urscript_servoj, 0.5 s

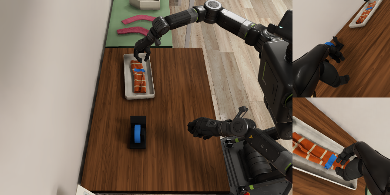R joints 108 49 -97 77 77 -63 35, 656 -324 88, -6 1 -100, 100 -6 -6, 10, tips 15 34 124, 24 59 125, 6 59 125, -10 40 65, -22 39 58. L joints 131 74 -121 137 58 -40 49, 442 185 103, 22 -15 -96, -83 50 -27, 43, tips 15 -18 124, 24 -75 125, 6 -76 125, -10 -40 66, -22 -39 59. Torso joints 180. Base. Camera 683 863 1078, -2 -68 -74, -100 5 -1
servoj([1.8869, 0.8591, -1.6856, 1.3489, 1.3433, -1.0954, 0.6181]) # right
rq_move(229) # right
set_thumb([0.015, 0.034, 0.124]) # right
set_index([0.024, 0.059, 0.125]) # right
set_middle([0.006, 0.059, 0.125]) # right
set_ring([-0.010, 0.040, 0.065]) # right
set_little([-0.022, 0.039, 0.058]) # right
servoj([2.2855, 1.2866, -2.1193, 2.3976, 1.0199, -0.7040, 0.8590]) # left
rq_move(140) # left
set_thumb([0.015, -0.018, 0.124]) # left
set_index([0.024, -0.075, 0.125]) # left
set_middle([0.006, -0.076, 0.125]) # left
set_ring([-0.010, -0.040, 0.066]) # left
set_little([-0.022, -0.039, 0.059]) # left
set_torso([0.180])
set_base([0.000, 0.000, 0.0000])

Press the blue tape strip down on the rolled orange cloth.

servoj([1.8366, 0.7606, -1.6874, 1.2121, 1.3762, -1.1324, 0.6144]) # right
rq_move(222) # right
set_thumb([0.015, 0.033, 0.125]) # right
set_index([0.024, 0.061, 0.125]) # right
set_middle([0.006, 0.061, 0.125]) # right
set_ring([-0.010, 0.040, 0.066]) # right
set_little([-0.022, 0.039, 0.059]) # right
set_thumb([0.016, -0.018, 0.124]) # left
set_middle([0.006, -0.075, 0.125]) # left
set_ring([-0.009, -0.040, 0.066]) # left
set_little([-0.021, -0.040, 0.058]) # left
set_base([0.000, 0.000, 0.0001])
